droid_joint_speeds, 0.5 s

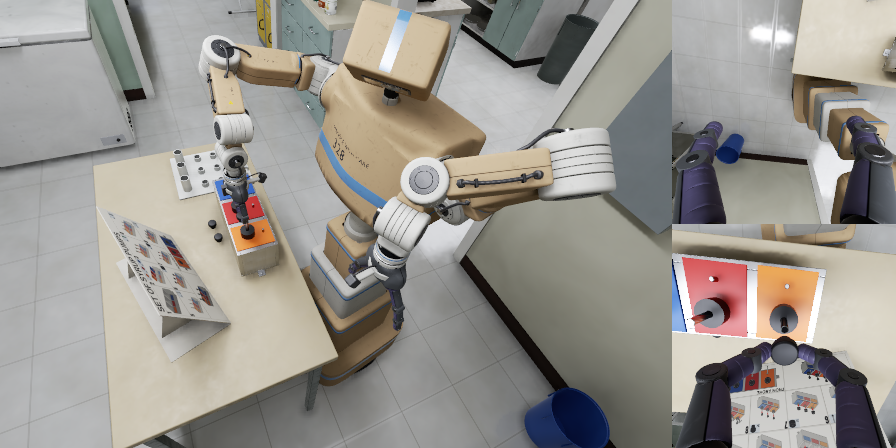R joints 108 16 -114 104 -67 12 94, 371 -153 247, 0 0 -100, 13 99 0, 23, tips 0 -19 145, 0 20 146. L joints -8 147 25 127 -54 46 -110, 287 334 442, 0 0 -100, 0 -100 0, 126, tips 0 74 146, 0 -74 147. Torso joints 591. Base. Camera 601 535 1093, -42 -47 -78, -82 57 10

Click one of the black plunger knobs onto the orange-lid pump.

[-0.05, 0.00, 0.00, 0.09, 0.01, -0.09, 0.08, 0.94, 0.000, 0.000, 0.000, 0.000, 0.000, 0.000, 0.00, 0.00, 0.00, 0.00, 0.00, 0.00, 0.00, 0.00, 0.000, 0.000, 0.000, 0.000, 0.000, 0.000, 0.000, 0.000, 0.000, 0.000]
